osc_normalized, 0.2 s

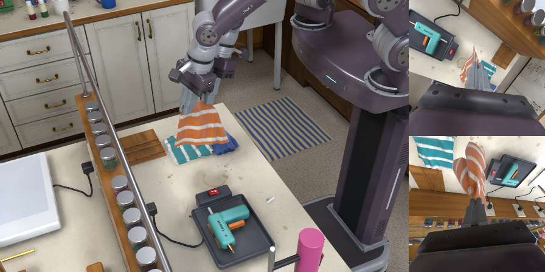R 486 -6 1077, 37 19 -91, -42 91 2, 2. L 560 40 1101, 26 -9 -96, 36 -92 18, 3. Base. Camera 823 925 1780, -25 -72 -64, -93 36 -4

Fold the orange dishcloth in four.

[0.004, 0.000, 0.014, 0.045, 0.002, -0.132, 1.00, 0.020, -0.048, 0.028, 0.028, -0.021, -0.130, 0.91, 0.000, 0.000, 0.000]
